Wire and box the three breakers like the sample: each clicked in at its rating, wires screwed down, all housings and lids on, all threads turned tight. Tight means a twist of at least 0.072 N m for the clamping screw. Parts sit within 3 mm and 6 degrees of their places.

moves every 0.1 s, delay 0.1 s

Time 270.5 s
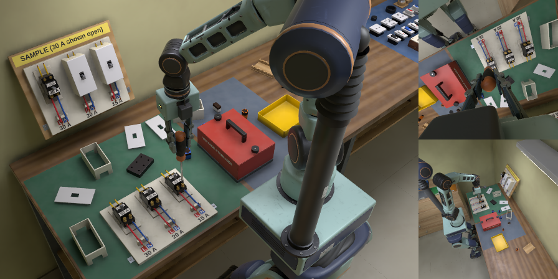C545 R483720470500600500412500452032e555603453

hold
R500502500
R501504501
R501505501500502500500
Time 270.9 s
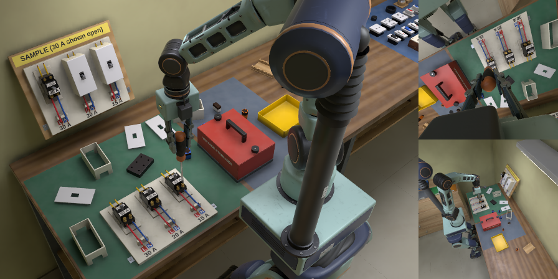C545 R483721470500600500412500452032e555603454

R501504500500508500500
R501503500500524500500
R502502500500540499500
R502502500500552499500
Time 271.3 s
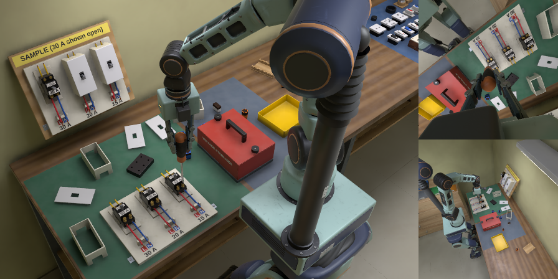C545 R483722470500600500401500483032e554603454

R503502499500557500500
R503502499501559500500
R502502498501560499500
R501502498500559499500
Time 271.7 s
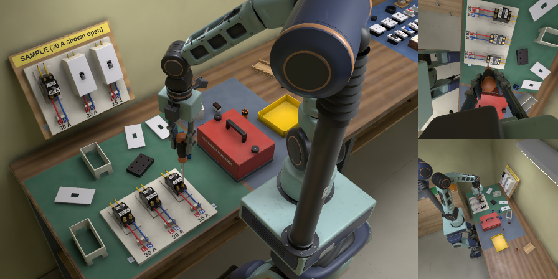C545 R484722469500600500423500564032e554603450

R501502498500560500500
R501502498500559500500
R500502498500560500500
R499503498500559500500
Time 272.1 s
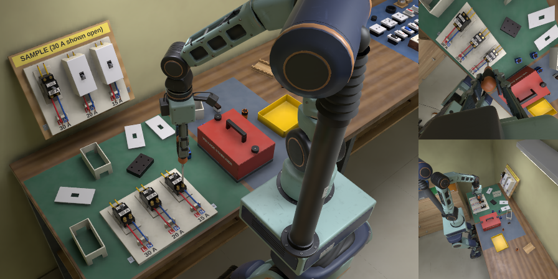C545 R484722469500600500500500600032e554603449

R499503498500559500500
R499503498500560500500
R498503499500560500500
R498503500500560500500
